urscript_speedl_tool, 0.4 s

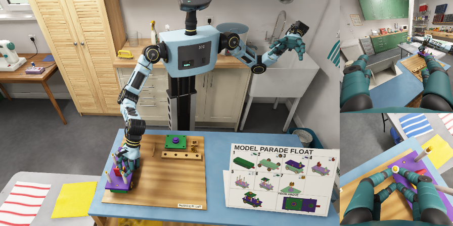R -230 806 523, -27 87 -42, -82 2 57, 8, tips 18 -13 131, 19 11 132, -19 6 130, -19 -6 130. L 522 445 905, -58 17 -80, -80 7 59, 112, tips 19 66 131, 19 -66 131, -19 -66 131, -19 66 131. Base. Camera 945, -3 66 75, 100 4 0

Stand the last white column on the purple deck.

speedl(in_tool([-0.004, 0.001, 0.007, 0.00, 0.00, 0.00]), a=5) # right
rq_move(255) # right
set_thumb([0.000, 0.000, 0.000]) # right
set_index([0.000, 0.000, 0.000]) # right
set_middle([0.000, 0.000, 0.000]) # right
set_ring([0.000, 0.000, 0.000]) # right
speedl(in_tool([0.000, 0.000, 0.000, 0.00, 0.00, 0.00]), a=5) # left
rq_move(0) # left
set_thumb([0.000, 0.000, 0.000]) # left
set_index([0.000, 0.000, 0.000]) # left
set_middle([0.000, 0.000, 0.000]) # left
set_ring([0.000, 0.000, 0.000]) # left
set_base([0.000, 0.000, 0.000])
